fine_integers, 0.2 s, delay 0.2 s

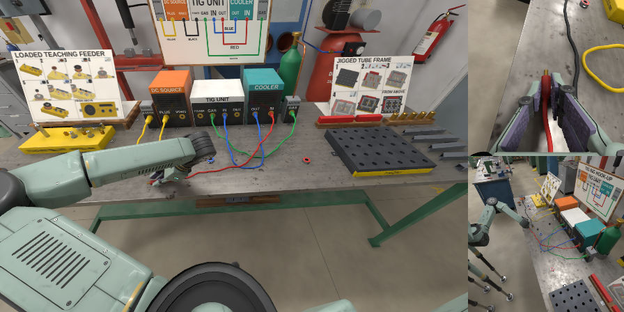R 665 122 25, 28 67 -68, 96 -14 25, 14. Base. Camera 234 -24 501, 68 -21 -70, -30 -95 0
66507,12222,2476,-18922,-18190,-10429,1443,0,0,0

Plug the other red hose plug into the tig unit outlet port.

66714,12056,4485,-20211,-17192,-10640,13,23,-7,2
